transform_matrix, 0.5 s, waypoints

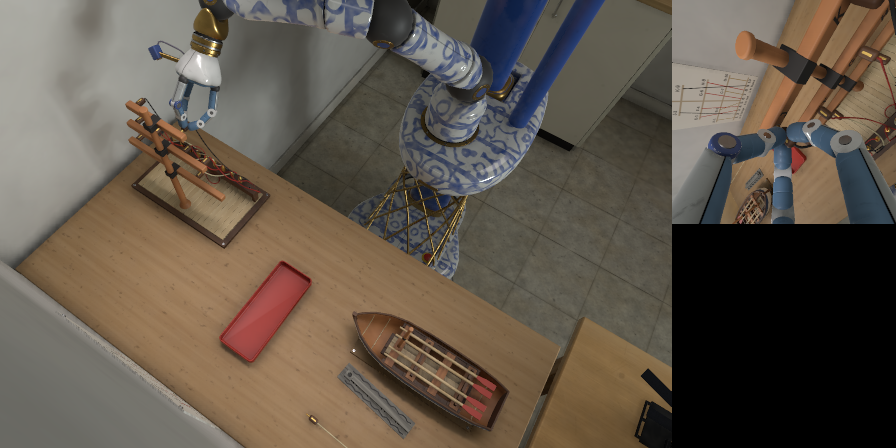R 564 -429 356, 68 6 -73, -74 7 -67, 5, tips 0 -6 144, 12 5 144, -11 5 144. Base. Camera 964 156 1152, -42 -21 -88, -54 84 6
matrix: -0.014 -0.737 0.676 0.564 -0.995 0.075 0.060 -0.429 -0.095 -0.672 -0.734 0.356; gripper: 0.005; thumb: 0.000 -0.006 0.144; index: 0.012 0.005 0.144; middle: -0.011 0.005 0.144
base: 0.000 0.000 0.000

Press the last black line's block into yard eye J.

matrix: -0.010 -0.696 0.718 0.567 -0.987 0.122 0.105 -0.430 -0.160 -0.707 -0.688 0.353; gripper: 0.001; index: -0.010 0.002 0.132; middle: 0.010 0.001 0.132
